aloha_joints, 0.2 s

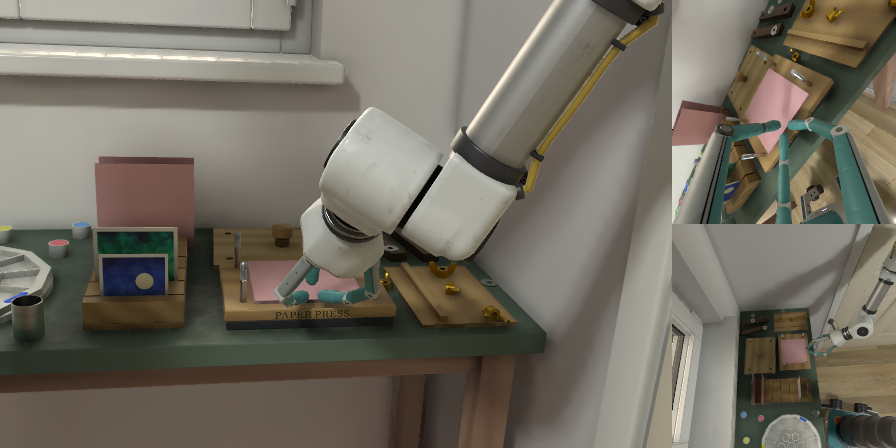R joints 44 82 -122 109 -69 -38 -38, 345 -344 49, 72 19 -67, -65 -17 -74, 13, tips 0 -12 200, 11 7 199, -11 7 199. Torso joints 484. Base. Camera -451 -381 380, 95 2 -30, 4 -100 5
[0.770, 1.431, -2.138, 1.907, -1.210, -0.670, -0.669, 0.07, 0.000, -0.012, 0.200, 0.011, 0.007, 0.199, -0.011, 0.007, 0.199, 0.484, 0.000, 0.000, 0.000]

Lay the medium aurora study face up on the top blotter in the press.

[0.765, 1.448, -2.139, 1.918, -1.228, -0.672, -0.661, 0.07, 0.000, -0.012, 0.200, 0.012, 0.007, 0.200, -0.012, 0.007, 0.200, 0.484, 0.000, 0.000, 0.000]
